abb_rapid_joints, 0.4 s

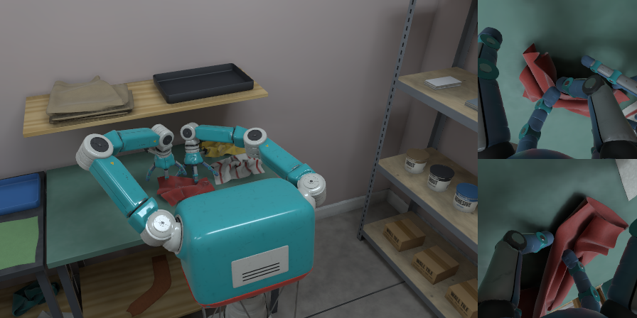R joints 111 12 -87 44 125 -96 -119, 496 38 821, -33 5 -94, -94 11 33, 18, tips 0 -15 123, 95 0 109, 0 16 122, -95 0 110. L joints 132 60 -107 109 -65 68 59, 469 165 892, 16 -2 -99, 98 -12 16, 0, tips 0 8 121, 75 0 122, 0 -5 119, -75 0 122. Torso joints 245. Base. Camera -881 381 1858, 78 -31 -55, -37 -93 0
T_ROB_R: MoveAbsJ [110.9,12.0,-86.7,44.0,124.7,-96.0,-119.3], vmax, fine, tool0;
T_ROB_R: g_MoveTo 17.7;
T_ROB_R: Set_thumb [0.0,-15.2,122.6];
T_ROB_R: Set_index [95.2,0.0,109.1];
T_ROB_R: Set_middle [0.0,15.9,122.4];
T_ROB_R: Set_ring [-94.7,0.0,110.0];
T_ROB_L: MoveAbsJ [132.3,60.4,-107.2,109.4,-65.3,68.4,59.3], vmax, fine, tool0;
T_ROB_L: g_MoveTo 0.0;
T_ROB_L: Set_thumb [0.0,7.8,121.0];
T_ROB_L: Set_index [75.0,0.0,121.7];
T_ROB_L: Set_middle [0.0,-4.7,118.7];
T_ROB_L: Set_ring [-75.4,0.0,121.6];
Set_torso [245.2];
Set_base [0.0,0.0,0.0];

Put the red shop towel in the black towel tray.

T_ROB_R: MoveAbsJ [110.7,12.6,-86.6,45.7,124.6,-95.3,-118.4], vmax, fine, tool0;
T_ROB_R: g_MoveTo 0.0;
T_ROB_R: Set_thumb [0.0,-0.3,113.9];
T_ROB_R: Set_index [89.3,0.0,114.1];
T_ROB_R: Set_middle [0.0,-5.6,109.7];
T_ROB_R: Set_ring [-89.1,0.0,114.4];
T_ROB_L: Set_thumb [0.0,-3.6,113.5];
T_ROB_L: Set_index [75.1,0.0,121.7];
T_ROB_L: Set_middle [0.0,9.8,109.0];
T_ROB_L: Set_ring [-75.4,0.0,121.7];
Set_base [-0.1,0.0,0.0];
